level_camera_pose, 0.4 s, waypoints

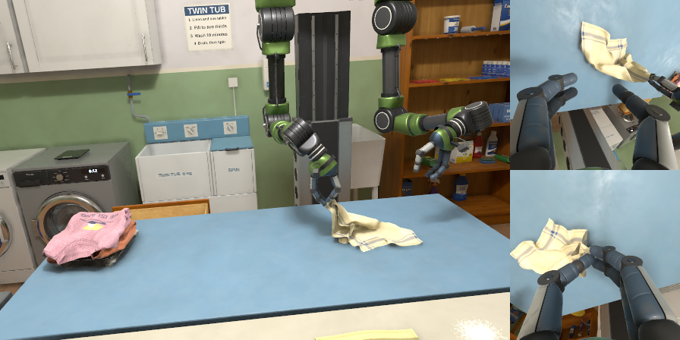R 200 467 1088, 5 100 -5, -94 7 34, 0, tips 0 -9 143, 12 1 146, -12 2 146. L 525 395 1114, -48 88 -4, -83 -47 -30, 51, tips 0 34 145, 12 -33 146, -12 -33 146. Base. Camera 1458, -2 31 95, 100 6 0
R550617522505600495406507534000t500500500i500500500m500500500 L631599528452588496417453470051t500500500i500500500m500500500 B500500500

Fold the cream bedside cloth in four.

R542628528505600495407507537000t500522488i500481489m500480489
